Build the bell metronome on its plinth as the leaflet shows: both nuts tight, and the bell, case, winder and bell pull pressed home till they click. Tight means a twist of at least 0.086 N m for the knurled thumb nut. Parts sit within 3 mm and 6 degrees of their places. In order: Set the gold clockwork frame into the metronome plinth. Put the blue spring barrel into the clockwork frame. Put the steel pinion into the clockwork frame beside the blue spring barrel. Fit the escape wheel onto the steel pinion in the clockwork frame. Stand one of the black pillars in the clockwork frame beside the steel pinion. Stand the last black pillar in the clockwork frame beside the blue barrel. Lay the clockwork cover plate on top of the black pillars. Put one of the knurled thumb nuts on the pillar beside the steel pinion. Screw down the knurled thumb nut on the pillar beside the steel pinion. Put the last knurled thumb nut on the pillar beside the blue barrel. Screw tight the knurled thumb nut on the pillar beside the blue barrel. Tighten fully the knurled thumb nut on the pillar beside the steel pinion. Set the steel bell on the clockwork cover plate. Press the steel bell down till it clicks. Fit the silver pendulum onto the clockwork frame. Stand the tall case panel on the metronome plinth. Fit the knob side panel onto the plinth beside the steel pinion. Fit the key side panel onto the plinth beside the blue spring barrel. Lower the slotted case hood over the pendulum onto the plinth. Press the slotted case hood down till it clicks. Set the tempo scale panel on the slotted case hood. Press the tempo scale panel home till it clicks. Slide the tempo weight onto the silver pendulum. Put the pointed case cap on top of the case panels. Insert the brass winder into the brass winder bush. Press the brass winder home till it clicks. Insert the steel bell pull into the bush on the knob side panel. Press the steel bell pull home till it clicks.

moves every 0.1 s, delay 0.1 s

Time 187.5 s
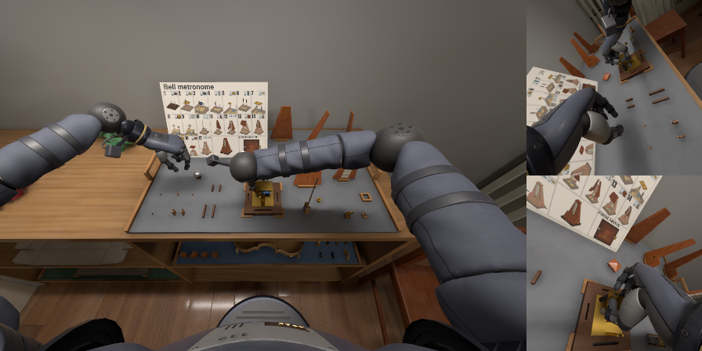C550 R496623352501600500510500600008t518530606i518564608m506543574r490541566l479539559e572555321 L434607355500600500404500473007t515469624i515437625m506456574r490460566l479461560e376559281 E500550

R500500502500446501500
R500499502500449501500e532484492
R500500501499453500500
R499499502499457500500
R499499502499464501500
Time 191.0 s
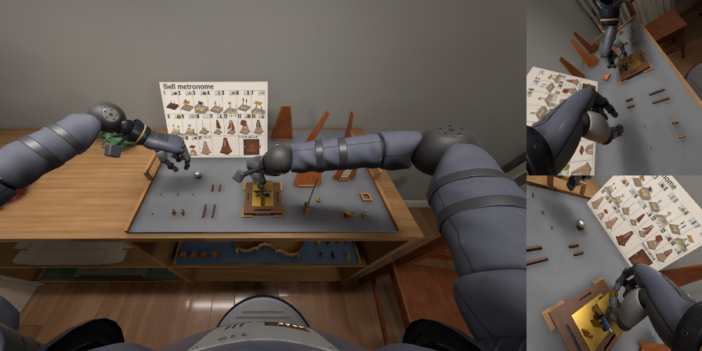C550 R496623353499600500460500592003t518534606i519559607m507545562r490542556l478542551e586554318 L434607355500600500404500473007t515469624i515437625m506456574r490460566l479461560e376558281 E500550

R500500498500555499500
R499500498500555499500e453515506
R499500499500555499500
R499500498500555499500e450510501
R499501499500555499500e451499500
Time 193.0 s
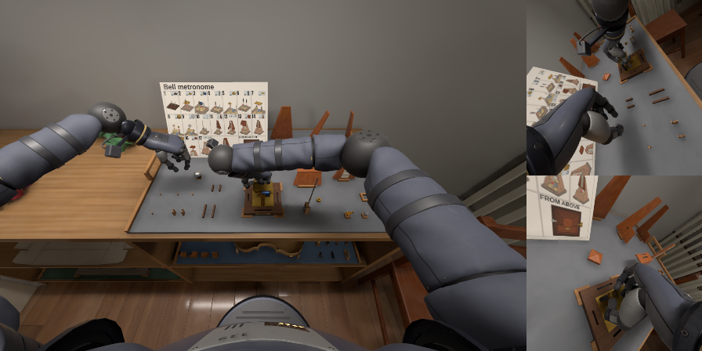C550 R496624352500600500563500577009t518530606i518564608m507544574r490540563l479539559e558558322 L434607355500600500404500473007t515469624i515437625m506456574r490460566l479461560e376559281 E500550

R501500501500446500500r500500502l500500501
R500499502500446500500r500500502
R500499501500446500500e546487493
R500500501500446501500
R500500501499449501500e534488491
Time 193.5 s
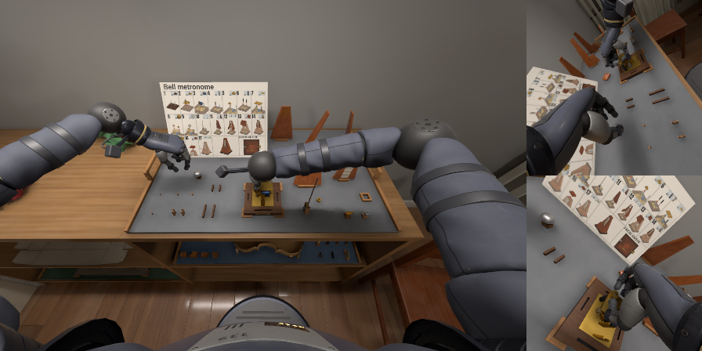C550 R496623352501600500478500598009t518530606i518565608m507543574r490540566l478539560e577553320 L434607355500600500404500473007t515469624i515437625m506456574r490460566l479461560e376559281 E500550

R500500502499453501500
R500499502500458501500e511481496 Le500500500
R499499502500465501500
R499499503499471501500
R499499502499473501500
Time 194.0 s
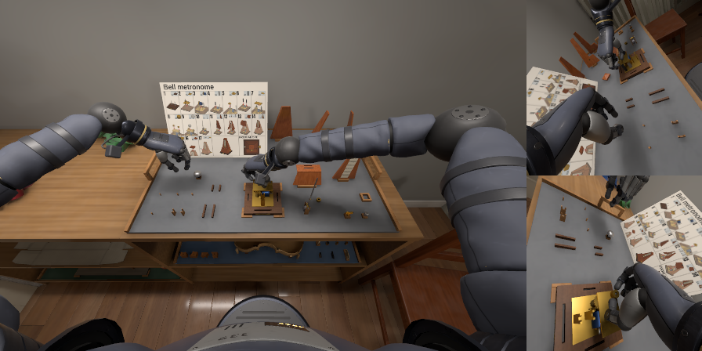C550 R496624352501600500416500554009t518530606i518565608m507543574r490540566l478539560e587544318 L434607355500600500404500473007t515469624i515437625m506456574r490460566l479461560e376559281 E500550

R499499502500473500500e502517500
R499500501500470500500e504537498
R500501500500468500500e499546498
R500500500500466501500e490544499
R499500499500459500500
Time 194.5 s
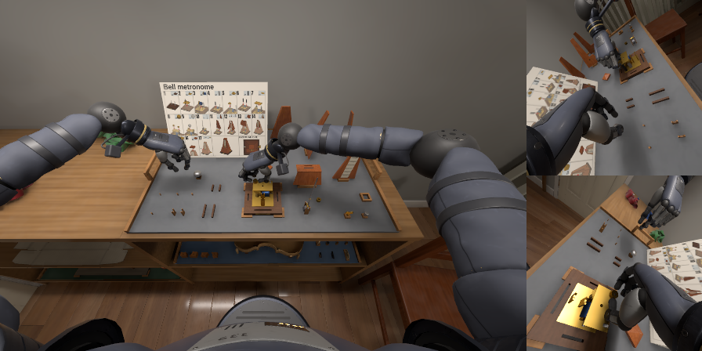C550 R495623353500600500400500503009t518530606i518565608m507543574r490540566l478539560e587556317 L434607355500600500404500473007t515469624i515437625m506456574r490460566l479461560e376558281 E500550

R499500499500452500500t499502500i500498500
R498500499500448500500t500505500i501495500
R498500499500447500500
R498500498500452500500t500501500i500499500
R499499499500462500500t500503498i500497498m500500498r500500498l500500498e452492503
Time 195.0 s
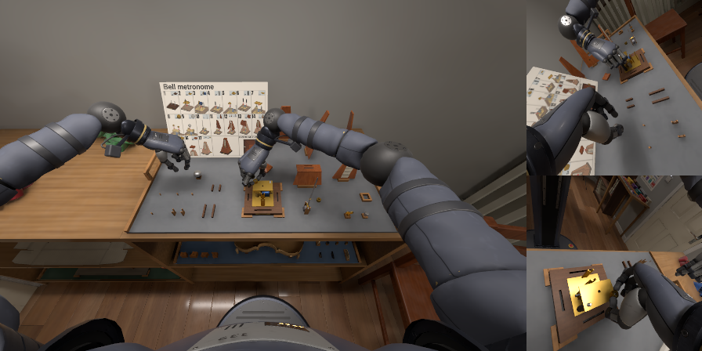C550 R495623352499600499435499424005t518533606i518561608m507543574r490540566l478539560e567565320 L434607355500600500404500473007t515469624i515437625m506456574r490460566l479461560e376558281 E500550

R499500500501487499500t500507496i501494496m500500497r500500497l501500497
R500500501501515498500t501509496i502493496m500500497
R501500501501537498500t501510496i502493497m500500497r500500497l501501497
R502500501501548499500t501510496i501493497m500500497r500500497e555502495
R502500501501553500500m500500497l500500498
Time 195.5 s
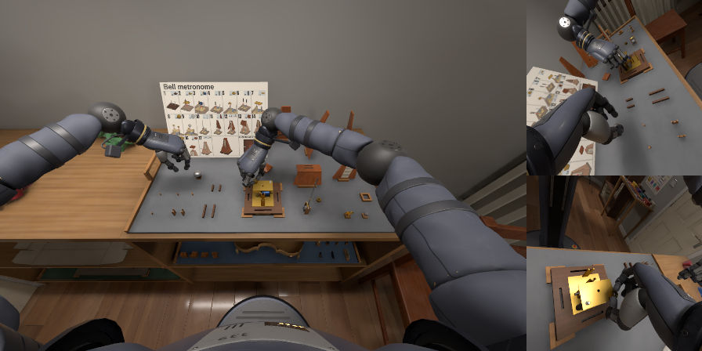C550 R494623353500600500420500440003t518534606i519559607m507544570r490540562l479540555e570565320 L434607355500600500404500473007t515469624i515437625m506456574r490460566l479461560e376558281 E500550

R502500500501553500500t501510495i500492496m500500497r500500497l500500498e552491490
R501500500501548500500m500500497l500500498e538481493
R501500500500540500500
R501500500500536501500m500500497r500501498l500501498e516474498
R501500500501533500500
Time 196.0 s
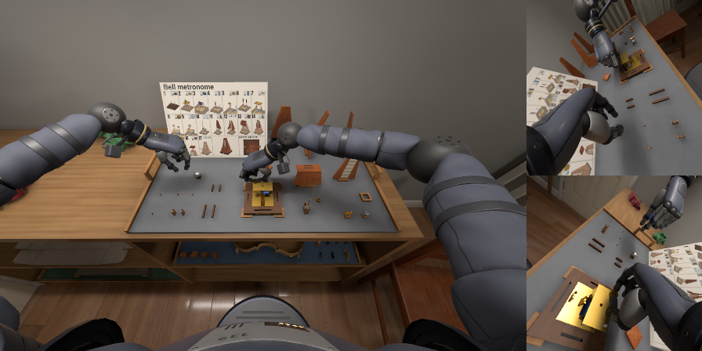C550 R495623353500600499401500512003t518534606i518560607m507544566r490540559l479540553e587559317 L434607355500600500404500473007t515469624i515437625m506456574r490460566l479461560e376558281 E500550

R501500499501531500500
R501500499500530500500m500501498r500501499l500501499e499483501 Le500499500
R501501499499530500500
R500501499500534500500
R500500499500540500500r499501499
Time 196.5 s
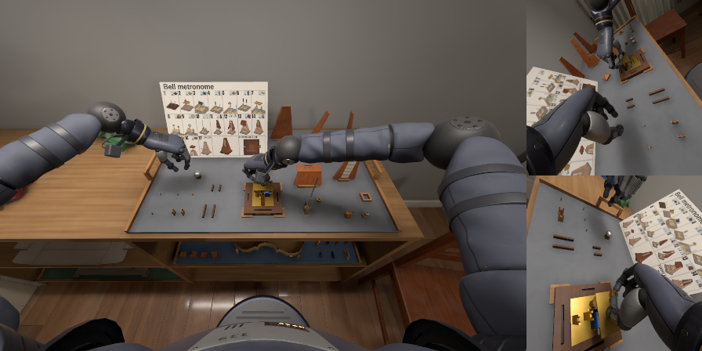C550 R496623353500600500428500569003t518534606i518560607m507545563r490541557l478542551e588550317 L434607355500600500404500473007t515469624i515437625m506456574r490460566l479461560e376558281 E500550

R500500499500545500500
R500501499500550500500e471514508
R500500499500554500500
R500500499500555499500e456514508
R499500499500555499500
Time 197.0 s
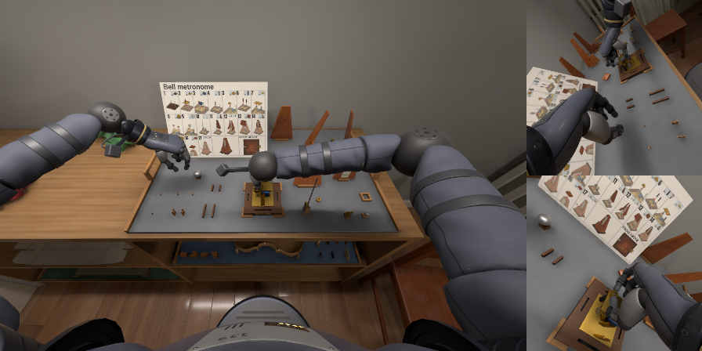C550 R496623352499600500501500600003t518534606i518560607m507545563r490542556l478542551e578557320 L434607355500600500404500473007t515469624i515437625m506456574r490460566l479461560e376558281 E500550

R499500499499555499500e450515503
R499500499499555499500e451508501
R499500499499555499500e453501499
R499500499499552499500t501506498i501495498e457501497
R499500499499544500500t500501500i500499500
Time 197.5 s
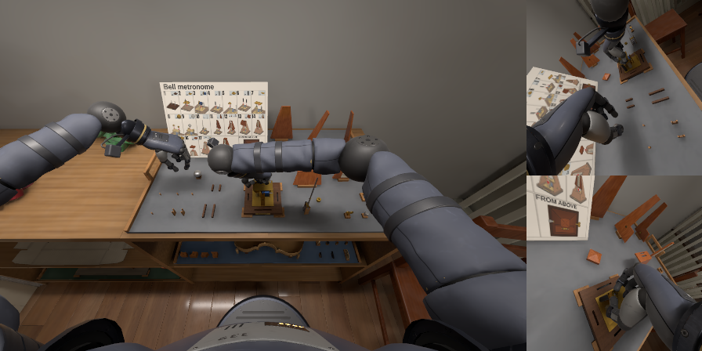C550 R496623352500600501584500554003t517534606i518560607m507545563r490542556l478542551e554562321 L434607355500600501404500473007t515469624i515437625m506456574r490460566l479461560e376558281 E500550

R499500499499532500500t500499500i500501500e478501496
R500500499499516500500t501497501i500503500
Rt501497501
Rt501498500
Rt500499499m500500501r500500501l500500501
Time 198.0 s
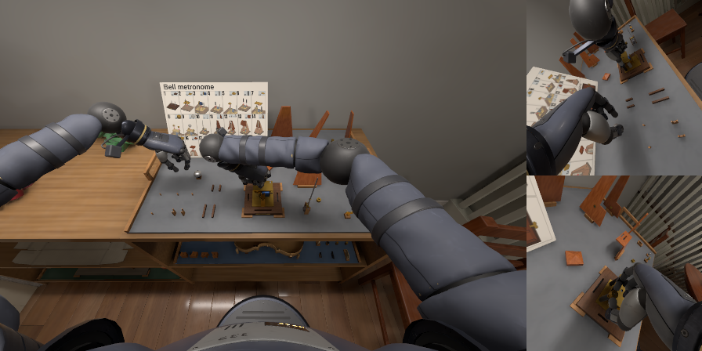C550 R496623352500600501598500519008t517531607i518563607m507545563r490542556l478542551e544563320 L434607355500600500404500473007t515469624i515437625m506456574r490460566l479461560e376558281 E500550

Ri500501500m500499505r500500503l501498503
Rm500498507r500499503l500499503
R500501500m500498508r500498507l501498505
Rt500499500m500500506r500499505
R500501499m500501504r500499504l500500503
Rr500500502l500500502
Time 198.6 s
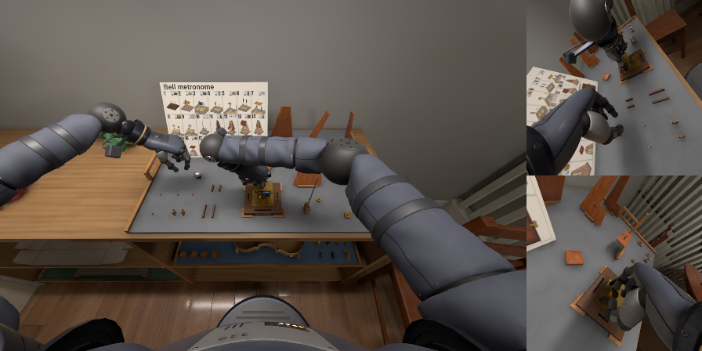C550 R496624352500600500598500519008t517530606i518564607m507542572r490540563l478540556e544563319 L434607355500600500404500473007t515469624i515437625m506456574r490460566l479461560e376558281 E500550

Rr500500502
Rm500500501r500500502
R501500500500490500500l501500501
R501500501500476500500
R502500501500462500500
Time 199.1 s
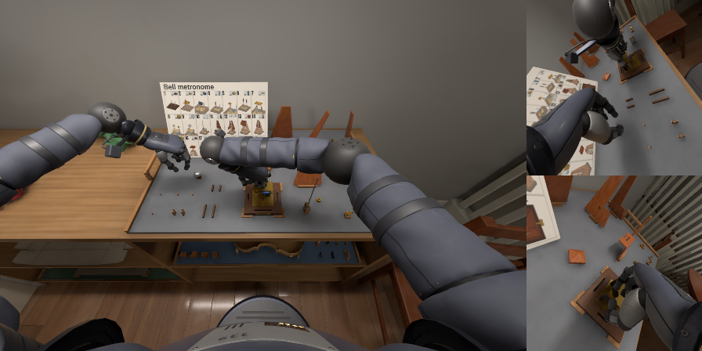C550 R496624351500600500596500529009t517529606i518564607m507543574r490540566l479539559e545563320 L434607355500600500404500473007t515469624i515437625m506456574r490460566l479461560e376558281 E500550

R502499501500452500500
R501499501500447500500
R501499501500446500500
R501500501500446500500
R501500501500446500500
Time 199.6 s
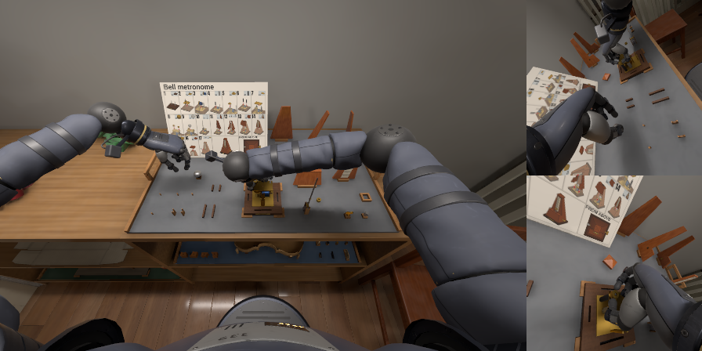C550 R496624352500600500536500593009t517529606i518564608m507543574r490540566l479540559e563556322 L434607355500600500404500473007t515469624i515437625m506456574r490460566l479461560e376558281 E500550

R500500501499446500500
R500499502499446501500e542486491
R500500502500449501500
R499500501500453501500
R499500501499459501500e510482496 Le500499500
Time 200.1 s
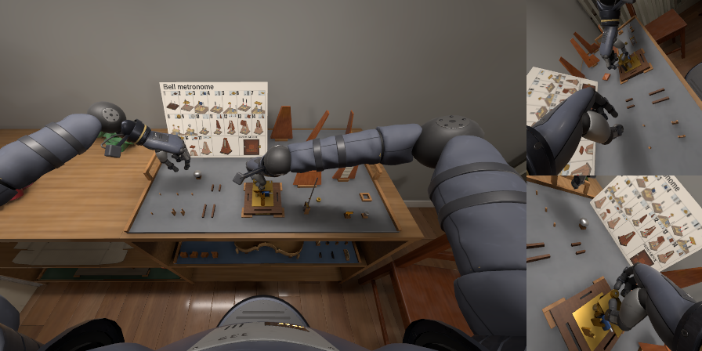C550 R496624352501600500442501582009t517529606i518564608m507543574r490540566l479540559e584550319 L434607355500600500404500473007t515469624i515437625m506456574r490460566l479461560e376558281 E500550

R499499502499466501500
R499498502500472501500i499500500
R499499502500474501500
R500500502500473500500e504519499
R500500501500470500500e506540497
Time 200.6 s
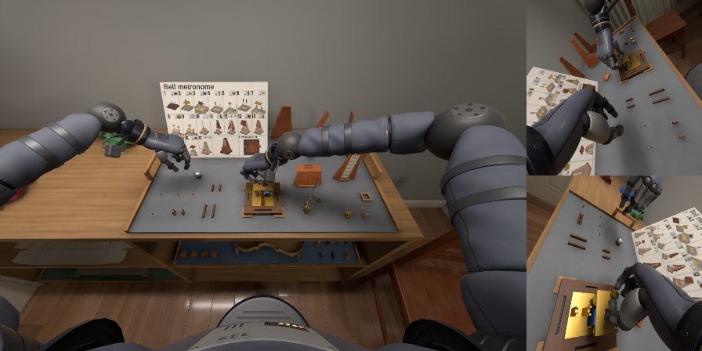C550 R495623353501600500405500531010t517529606i518564608m507543574r490540566l479540559e587546318 L434607355500600501404500473007t515469624i515437625m506456574r490460566l479461560e376558281 E500550

R500500500500468500500e500548497
R499500500500466501500e490545498
R499501499500458500500e475536502
R499501499500450500500t500503500i500497500
R498500499500446500500t500505500i501495500
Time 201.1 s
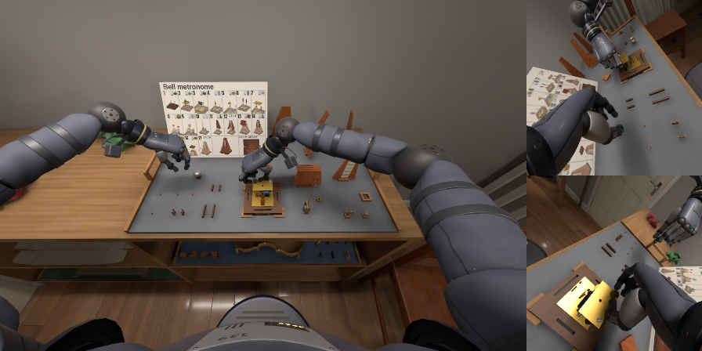C550 R495624353500600500408500461009t517530606i518564608m507543574r490540566l479540559e578567318 L434607355500600500404500473007t515469624i515437625m506456574r490460566l479461560e376558281 E500550

R498499499500446500500
R498499499500453499500
R499499499500465499500t500501498i500498498m500500499r500500499e455490503
R499500499501490499500t501505497i501495497m500500497r500500497l500500498
R500500500501517499500t501509495i502492495
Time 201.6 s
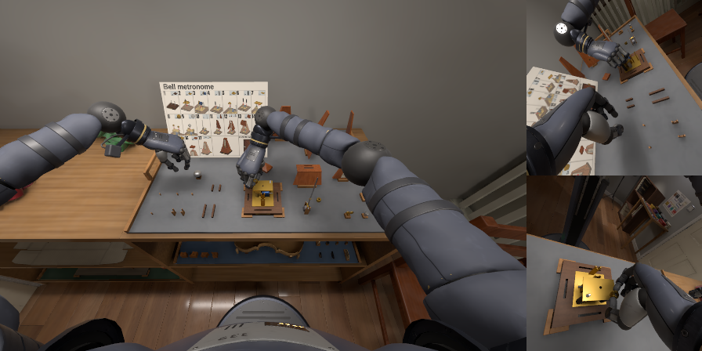C550 R495624352499600499454499411005t518532606i518560607m507543574r490540566l479540559e557565320 L434607355500600500404500473007t515469624i515437625m506456574r490460566l479461560e376558281 E500550

R502500501501538499500t500507496i501495497m500500497r500500497l501500497
R502500501500549499500t500508496i500494497m500500497r500500497e554504494
R502500501500553499500t501508496i501493497m500500497l501501498
R502500501501553499500t501509496i502491496m500500497r500500497l500500498e550492490
R502500500501548500500m500500497l500500498e539482493
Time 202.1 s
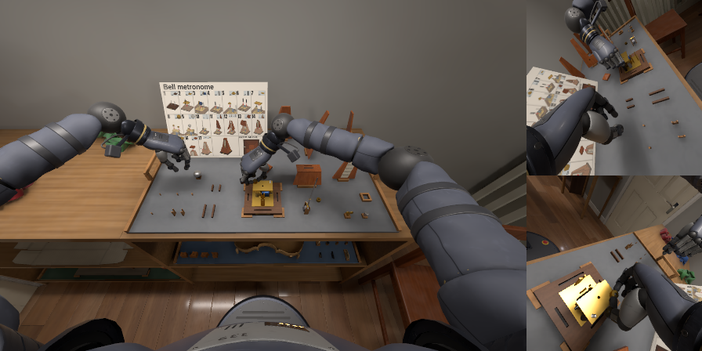C550 R495624353501600500403501477003t518533606i519559607m507544568r490540561l479540555e581566317 L434607355500600500404500473007t515469624i515437625m506456574r490460566l479461560e376558281 E500550

R502500500501541501500t501509496m500500497r500501497l500500498
R502500499501536500500
R501500499500534500500m500500497r500501498l500501498e509474500
R501500499500533500500
R501500498501533500500m500501498r500501498l500501498
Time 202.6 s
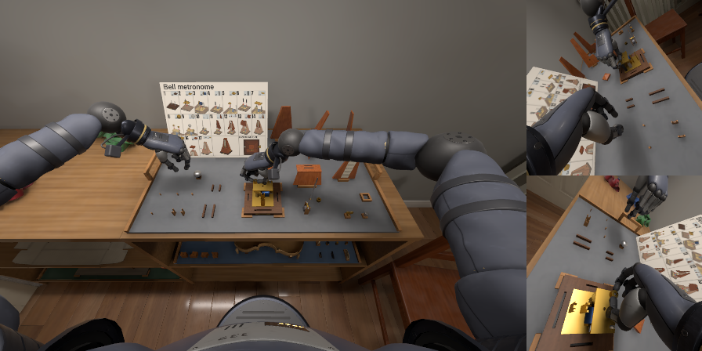C550 R495624353500600499407500538003t518533606i519559607m507544564r490541558l478541552e589557316 L434607355500600500404500473007t515469624i515437625m506456574r490460566l479461560e376558281 E500550

R501501498501534500500
R501501498500538500500
R501500498500542500500r500502499e486512504
R501500498501548500500
R500500498501552499500e466512509
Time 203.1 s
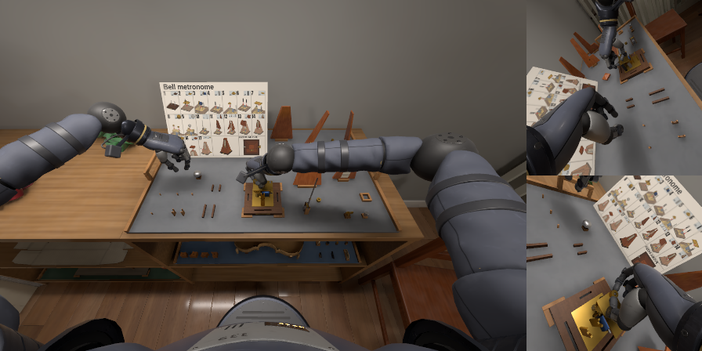C550 R496624353499600499462500593003t518534606i519559607m507545563r490543556l478541551e585559317 L434607355500600500404500473007t515469624i515437625m506456574r490460566l479461560e376558281 E500550

R500500498500554499500
R499500498501555499500
R499500498501555499500e450515504
R499500498500555499500e450509502
R499500498500555499500e451495502
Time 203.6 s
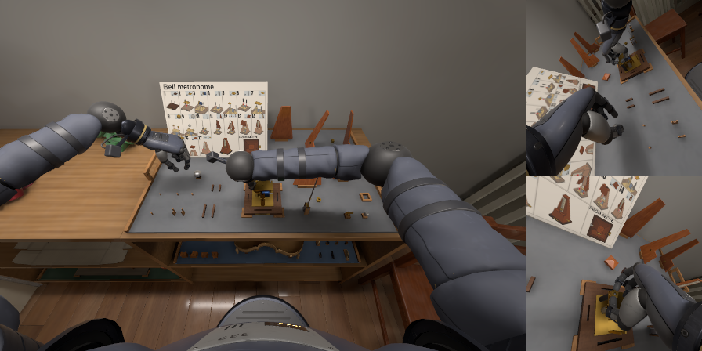C550 R496624352499600499558501582003t518534606i519559607m507545563r490543556l478541551e561566320 L434607355500600500404500473007t515469624i515437625m506456574r490460566l479461560e376558281 E500550

R498500499501554499500t501507497i500492497e454495499
R498500499501547499500t500503499i500497499e461498497
R499500499500538500500t500499500i501500500e473496497
R499500500500523500500t500498500i501502500e482492499
R500499500501509500500t500497500i500503500
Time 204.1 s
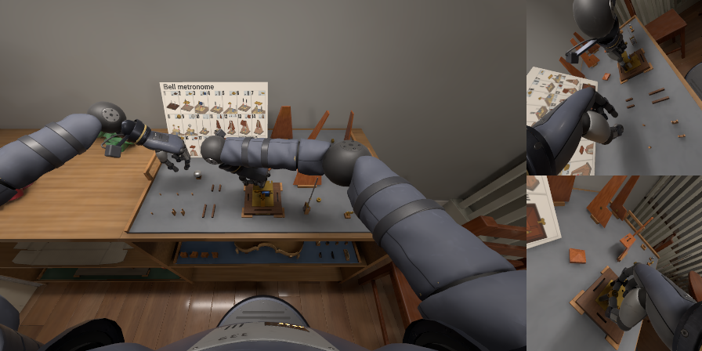C550 R496624351500600499598500522005t518533606i520560607m507545563r490543556l478541551e546564319 L434607355500600500404500473007t515469624i515437625m506456574r490460566l479461560e376558281 E500550

R500499500
hold
Ri500501500m500499504r500499502l500499502
Ri499501500m500499507r500498506l501498505
R500500500500495500500m500498507r500498504l500499504
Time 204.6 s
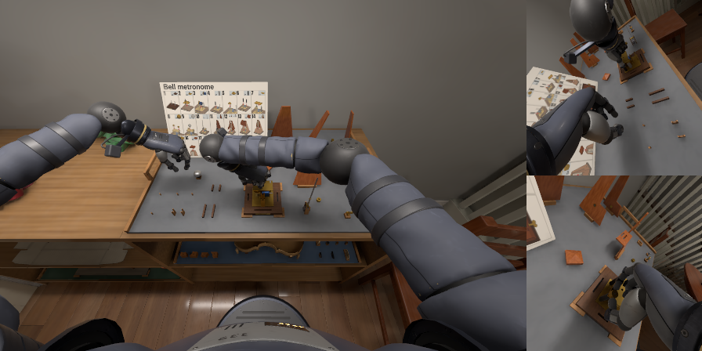C550 R496624351500600500598500518008t518530606i519563607m507543566r490542558l478540553e544563319 L434607355500600500404500473007t515469624i515437625m506456574r490460566l479461560e376558281 E500550

R501500500500483500500m500500506r500497504l500499503
R502500501500469500500m499500505r500498504l500500502
R502500502500456500500
R501499502500449500500l501500502
R501500501500446500500r500500502
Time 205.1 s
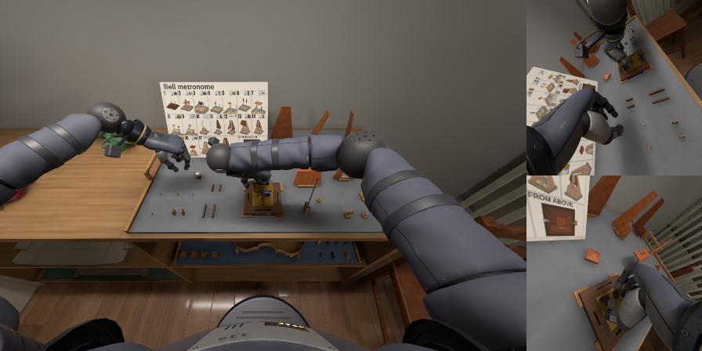C550 R496624352500600500576500565008t518530606i518564607m506543574r490539564l478540557e552560321 L434607355500600500404500473007t515469624i515437625m506456574r490460566l479461560e376558281 E500550

R501500500500446500500r500501501l500500502
R501499501500446500500r500501501l500500502
R500499501500446500500r500501501
R500500502500446501500
R500500501499448501500e538486491
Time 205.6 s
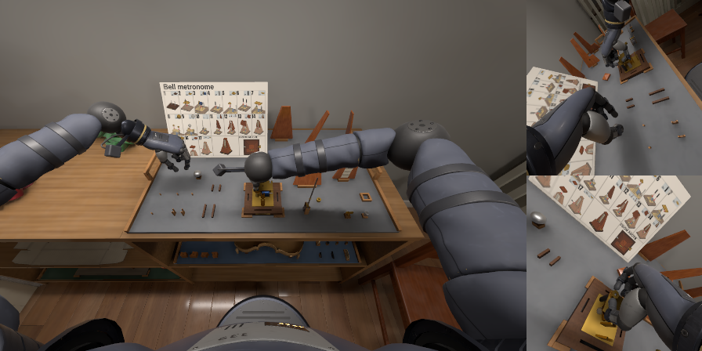C550 R496624352501600500486500599008t518530606i518564607m506543574r490540566l479539559e575553321 L434607355500600500404500473007t515469624i515437625m506456574r490460566l479461560e376558281 E500550

R500500501499452501500
R499500502500455501500
R499500502500462501500e507483498 Le500500500
R500499502500469501500
R500499502499473501500t499499500
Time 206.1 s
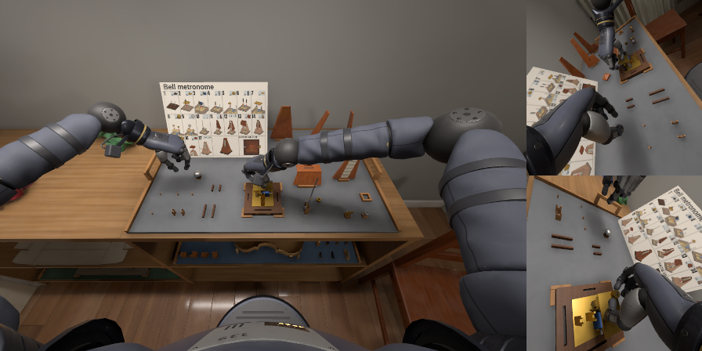C550 R496624352501600500418500557008t518530606i518564607m506543574r491540566l479539559e587546318 L434607355500600500404500473007t515469624i515437625m506456574r490460566l479461560e376558281 E500550

R499499502499474501500
R499499502500472500500e503527499
R499500500500469500500e502543498
R500501500500467500500e496548497
R500501500500463500500
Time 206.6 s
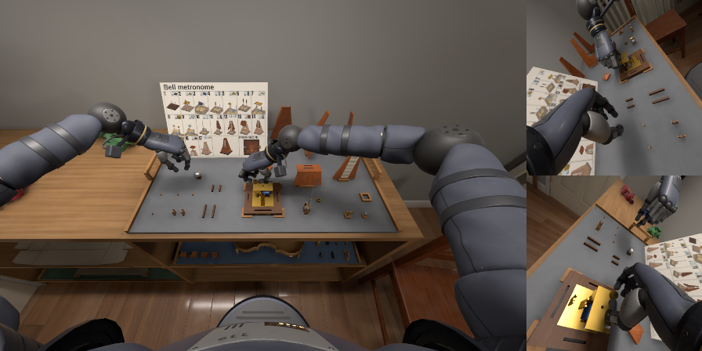C550 R495624353500600500400500509009t517529606i518564607m506543574r491540566l479539559e587553317 L434607355500600500404500473007t515469624i515437625m506456574r490460566l479461560e376558281 E500550

R499500499500456500500
R498500499500450500500t500505500i500496501
R498500499500447500500
R498500499500449500500
R499500499500456500500t500499499i500499499
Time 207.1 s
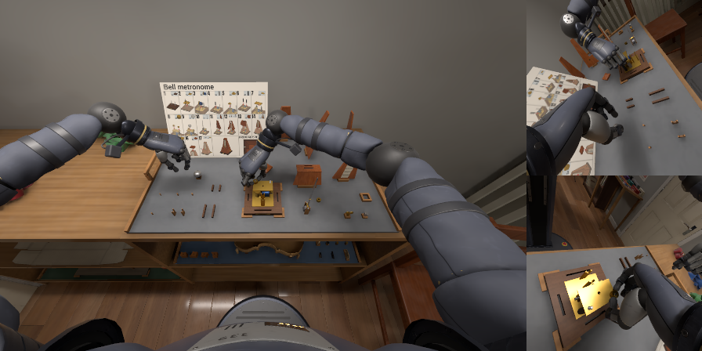C550 R495624353499600500435499424005t517532607i518561608m506543574r491540566l479539559e564565320 L434607355500600500404500473007t515469624i515437625m506456574r490460566l479461560e376558281 E500550

R500500499500473499500t501503497i501496497m500501498r500500498l500500499
R500500500501501499500t501507496i501492495m501500497r500500497l500500497e501496501
R501500501501527499500t501508496m501500497l501500497
R503500501501544499500m500500497r500500497
R503500501500551499500t500508496i501493497m500500497r499500497l501501498e557502492
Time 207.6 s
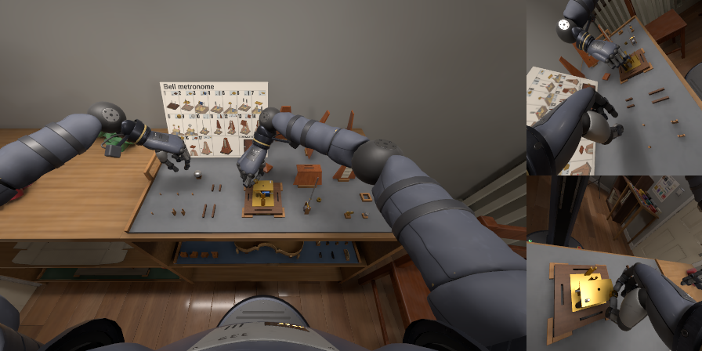C550 R495624353500600500432500427003t518533606i518559606m507543571r491540563l479539557e562565320 L435607355500600500404500473007t515469624i515437625m506456574r490460566l479461560e376558281 E500550

R502500500500553500500m500500497l500500498
R502500500501551500500t501507496m500500497r500500497l500500498e546485491
R502500500501544500500m500500497l500500498
R501500500500537500500m500500497r500501497l500501498e520475497
R501500499500535500500
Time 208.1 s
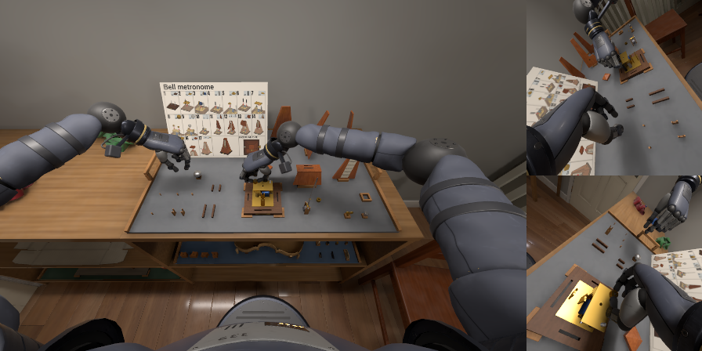C550 R495624353501600500400501506003t517534606i518559607m506543566r490540559l479540554e586561317 L434607355500600500404500473007t515469624i515437625m506456574r490460566l479461560e376558281 E500550

R501500499501533500500m500501498r500501498l500501498e508481499
R501500498501532500500e506496498
R501500498500532500500m500501498r500501499
R501501498500535500500
R500501498501540500500
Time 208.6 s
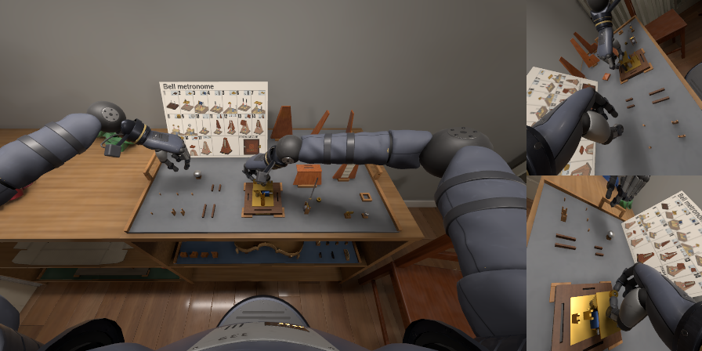C550 R496624353500600499421501562003t517534606i518560607m507544563r490541557l478541551e590554316 L434607355500600500404500473007t515469624i515437625m506456574r490460566l479461560e376558280 E500550

R500500498501544500500r499501499l500501499
R500500498501549500500
R500500498500553499500e464516508
R499500498500554499500
R499500499501555499500e451514506
